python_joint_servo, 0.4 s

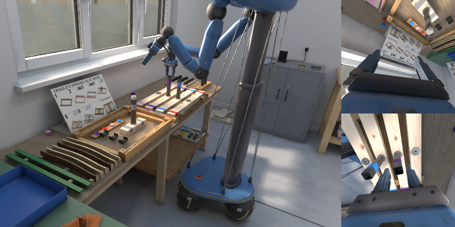R joints -35 30 69 0 -99 111, 516 92 215, 1 0 -100, 97 25 1, 44. L joints 40 1 140 0 -106 0, 386 475 401, 44 37 -82, -65 76 0, 94. Torso joints 829. Base. Camera -824 1576 790, 60 -68 -41, -73 -68 7
right.servo_j([-0.615, 0.522, 1.206, -0.004, -1.722, 1.936])
right.gripper.move(0.044)
left.servo_j([0.702, 0.020, 2.444, -0.002, -1.847, -0.001])
left.gripper.move(0.094)
torso.move(0.829)
base.move(0.000, 0.000, 0.000)

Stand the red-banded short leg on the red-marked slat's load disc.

right.servo_j([-0.484, 0.426, 1.447, -0.003, -1.869, 1.804])
right.gripper.move(0.047)
left.servo_j([0.700, 0.019, 2.446, -0.003, -1.848, 0.000])
